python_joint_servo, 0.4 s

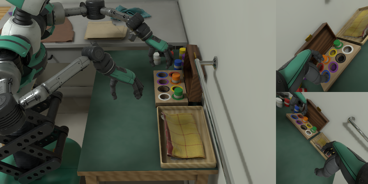R joints 106 80 -74 126 -101 71 -147, 506 -251 162, 0 0 -100, 97 25 0, 63, tips 15 8 124, 21 86 125, 4 86 125, -13 87 122, -27 89 109. L joints 99 34 -79 93 57 -66 43, 654 48 108, 8 -3 -100, -94 32 -9, 50, tips 15 -14 124, 24 -79 125, 7 -80 126, -10 -40 66, -21 -39 59. Torso joints 132. Base. Camera 560 -1279 898, -1 82 -58, 100 -1 -2
right.servo_j([1.842, 1.395, -1.293, 2.194, -1.761, 1.241, -2.562])
right.gripper.move(0.063)
right.move_thumb(0.015, 0.008, 0.124)
right.move_index(0.021, 0.086, 0.125)
right.move_middle(0.004, 0.086, 0.125)
right.move_ring(-0.013, 0.087, 0.122)
right.move_little(-0.027, 0.089, 0.109)
left.servo_j([1.736, 0.595, -1.372, 1.623, 0.997, -1.146, 0.753])
left.gripper.move(0.050)
left.move_thumb(0.015, -0.014, 0.124)
left.move_index(0.024, -0.079, 0.125)
left.move_middle(0.007, -0.080, 0.126)
left.move_ring(-0.010, -0.040, 0.066)
left.move_little(-0.021, -0.039, 0.059)
torso.move(0.132)
base.move(0.000, 0.000, 0.000)

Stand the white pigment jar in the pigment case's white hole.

right.servo_j([1.846, 1.395, -1.290, 2.195, -1.759, 1.246, -2.562])
left.servo_j([1.725, 0.801, -1.345, 1.661, 1.222, -1.047, 0.415])
left.move_thumb(0.015, -0.015, 0.124)
left.move_middle(0.006, -0.079, 0.126)
torso.move(0.131)
